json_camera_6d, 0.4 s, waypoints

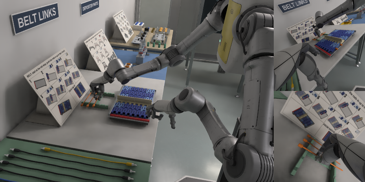R -231 40 1333, -6 87 48, -98 -14 12, 0, tips 17 41 134, 18 57 136, 7 48 72, -11 45 64. L 113 128 1032, -1 72 69, 84 38 -38, 104, tips 9 10 133, 26 -110 135, 7 -113 135, -11 -44 71. Base. Camera 729, 6 -87 -48
{"right": {"position": [-0.231, 0.040, 1.333], "rotation": [-0.175, 0.467, -0.866, -0.982, -0.141, 0.123], "gripper": 0.000, "thumb": [0.017, 0.041, 0.134], "index": [0.018, 0.057, 0.136], "middle": [0.007, 0.048, 0.072], "ring": [-0.011, 0.045, 0.064]}, "left": {"position": [0.113, 0.128, 1.032], "rotation": [0.538, -0.577, 0.614, 0.843, 0.381, -0.380], "gripper": 0.104, "thumb": [0.009, 0.010, 0.133], "index": [0.026, -0.110, 0.135], "middle": [0.007, -0.113, 0.135], "ring": [-0.011, -0.044, 0.071]}, "base": [0.000, 0.000, 0.000]}

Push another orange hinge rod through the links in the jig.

{"right": {"position": [-0.217, -0.001, 1.308], "rotation": [-0.115, 0.476, -0.872, -0.991, -0.109, 0.071], "gripper": 0.000, "thumb": [0.017, 0.047, 0.133], "index": [0.019, 0.049, 0.133], "middle": [0.007, 0.047, 0.072], "ring": [-0.011, 0.045, 0.064]}, "left": {"position": [0.113, 0.128, 1.032], "rotation": [0.538, -0.576, 0.615, 0.843, 0.382, -0.380], "gripper": 0.104, "thumb": [0.009, 0.011, 0.133], "index": [0.026, -0.113, 0.135], "middle": [0.007, -0.113, 0.135], "ring": [-0.011, -0.043, 0.071]}, "base": [0.000, 0.000, 0.001]}
